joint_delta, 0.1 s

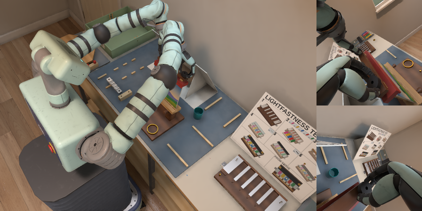R joints 121 21 -108 53 155 -133 161, 553 -73 323, -22 -1 -97, 34 -94 -7, 24, tips 14 21 105, 18 58 105, 3 57 105. L joints 85 34 -41 56 145 -118 -2, 550 79 324, -22 0 -98, -2 100 0, 23, tips 12 -22 104, 19 -58 106, 3 -57 105. Torso joints 276. Base. Camera -46 -626 1192, 37 45 -81, 78 -62 1

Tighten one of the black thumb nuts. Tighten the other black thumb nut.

R500506505508488508494502t500499500i500502500m500502500 L498502501506494507503502t500500500i500498500m500498500 B500500500
